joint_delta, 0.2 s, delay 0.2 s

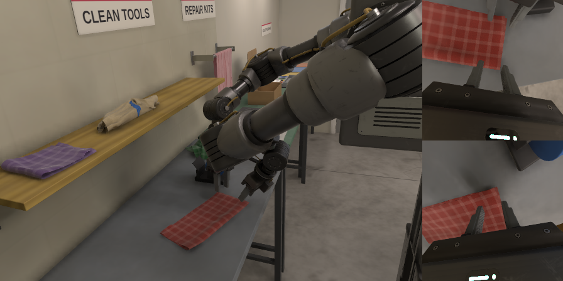R joints 69 20 -105 80 -61 -15 -10, 514 -150 45, 3 7 -100, -37 -93 -8, 37. L joints 55 -12 -107 82 -63 -64 -26, 411 -113 49, 52 -14 -84, -34 -94 -5, 37. Torso joints 942. Base. Camera 128 759 637, 38 -84 -38, -92 -38 -8

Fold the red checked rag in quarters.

R498503497491511504478500 L496491503477502506497500 B500500500
